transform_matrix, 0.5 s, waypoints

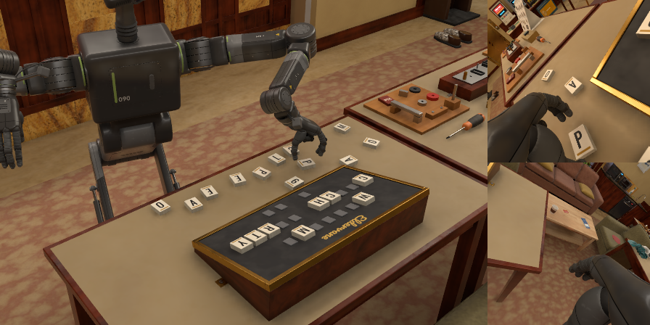R 367 -359 216, -1 0 -100, 99 -15 -1, 96, tips 15 -12 123, 21 106 124, 4 106 125, -13 107 122, -28 104 102. L 411 444 45, 1 0 -100, 1 -100 0, 66, tips 15 -6 124, 24 -87 125, 7 -88 125, -10 -41 66, -21 -39 59. Base. Camera 1721 -274 996, -78 30 -55, 36 93 0
right matrix: 0.146 0.989 -0.006 0.367 0.989 -0.146 -0.002 -0.359 -0.003 -0.005 -1.000 0.216; gripper: 0.096; thumb: 0.015 -0.012 0.123; index: 0.021 0.106 0.124; middle: 0.004 0.106 0.125; ring: -0.013 0.107 0.122; little: -0.028 0.104 0.102
left matrix: 1.000 0.009 0.009 0.411 0.009 -1.000 0.003 0.444 0.009 -0.003 -1.000 0.045; gripper: 0.066; thumb: 0.015 -0.006 0.124; index: 0.024 -0.087 0.125; middle: 0.007 -0.088 0.125; ring: -0.010 -0.041 0.066; little: -0.021 -0.039 0.059
base: 0.000 0.000 0.000

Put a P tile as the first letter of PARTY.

right matrix: 0.146 0.989 -0.006 0.367 0.989 -0.146 -0.002 -0.359 -0.002 -0.005 -1.000 0.216
left matrix: 1.000 0.009 -0.003 0.410 0.009 -1.000 -0.002 0.443 -0.003 0.002 -1.000 0.019; gripper: 0.048; thumb: 0.015 -0.015 0.124; index: 0.024 -0.077 0.125; middle: 0.007 -0.078 0.125; ring: -0.010 -0.041 0.065
